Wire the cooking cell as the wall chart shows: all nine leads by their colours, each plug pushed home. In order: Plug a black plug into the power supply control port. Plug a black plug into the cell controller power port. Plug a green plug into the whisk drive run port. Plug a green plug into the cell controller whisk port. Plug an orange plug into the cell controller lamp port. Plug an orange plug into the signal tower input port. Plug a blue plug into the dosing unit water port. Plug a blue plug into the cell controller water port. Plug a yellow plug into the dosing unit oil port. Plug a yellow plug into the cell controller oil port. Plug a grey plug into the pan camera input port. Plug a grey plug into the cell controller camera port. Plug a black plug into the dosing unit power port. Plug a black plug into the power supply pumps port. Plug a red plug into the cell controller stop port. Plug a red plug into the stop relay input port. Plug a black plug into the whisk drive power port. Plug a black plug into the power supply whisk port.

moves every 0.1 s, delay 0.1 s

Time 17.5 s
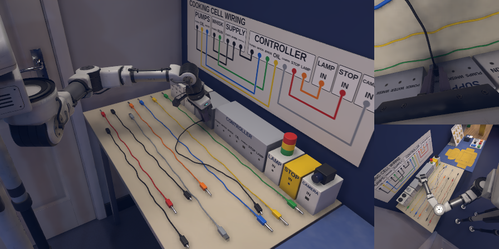C534 R518667512531593518448500585022e410618503

hold
R499498499
R497488496
R494477491500501500500
R493468483500506500500e494482502
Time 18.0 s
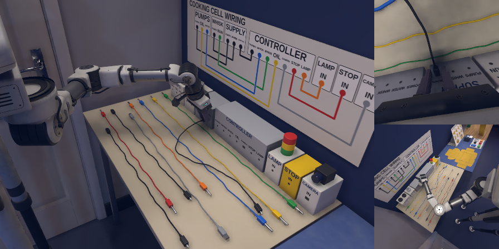C534 R517664511531593518448500585024e409616503

R495466476499511500500
R500472468499516501500
R506481463500519501500
R512491460500520500500e513497499
R515497460500520500500e515498499
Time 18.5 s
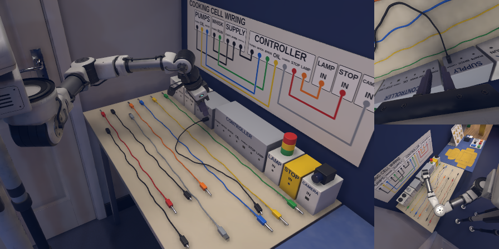C534 R517651496534593510471500596024e410611503

R516500459499520500500e518501498
R516500459499520501500e522503497
R516499460500520500500e523502496
R515502460500520500500e522502496
R515500460500520500500
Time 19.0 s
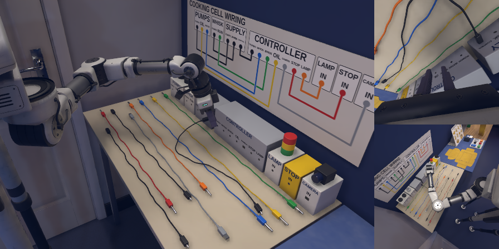C534 R525650475535594498507500600024e421611502

R515500459500520500500
R515499459500519500500
R515500460499519500500e528500491
R515500460499520500500e528499490
R515500460500520500500e528501489
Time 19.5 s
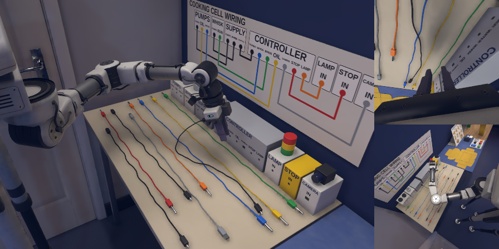C534 R533650454532594485541500591024e435612497

R514501460500520500500e530500487
R514500459500520500500
R514500460500520500500
R514501460500520500500
R514505461500519500500e529502481
